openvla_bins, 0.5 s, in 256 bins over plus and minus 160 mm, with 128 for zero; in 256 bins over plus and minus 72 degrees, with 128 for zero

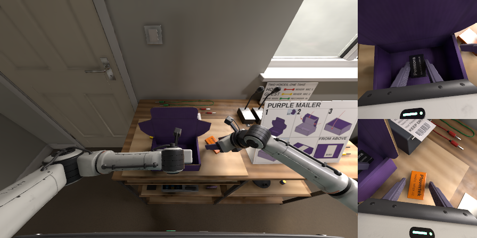R 186 128 626, -25 27 93, 87 -36 34, 81. L -18 169 582, -1 22 98, 100 0 1, 51. Base. Head 0 47. Camera 571, 0 -68 -73

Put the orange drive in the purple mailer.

128 128 128 128 128 128 88 128 128 128 128 128 128 148 128 128 128 128 128
